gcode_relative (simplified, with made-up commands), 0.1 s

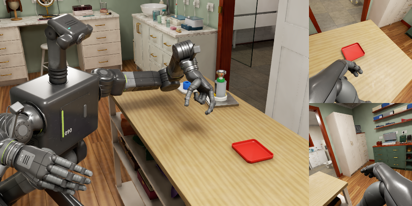R 391 -304 226, 50 65 -58, 87 -42 28, 96, tips 15 -12 123, 21 106 124, 4 106 125, -13 107 122, -28 104 102. L 481 234 187, 6 -69 -72, -77 -49 41, 70, tips 15 -4 124, 24 -88 126, 6 -89 125, -10 -40 66, -22 -39 60. Base. Camera 888 -785 699, -46 79 -41, 87 49 -2

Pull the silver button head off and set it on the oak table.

T2 G91 G1 X-3.5 Y22.0 Z3.5 A1.8 B0.8 C1.3 S66.3
T2 M100 (thumb) 0.0 -5.6 0.1
T2 M100 (index) 0.0 3.2 0.0
T2 M100 (middle) 0.0 2.3 0.0
T2 M100 (little) 0.5 -0.2 -1.0
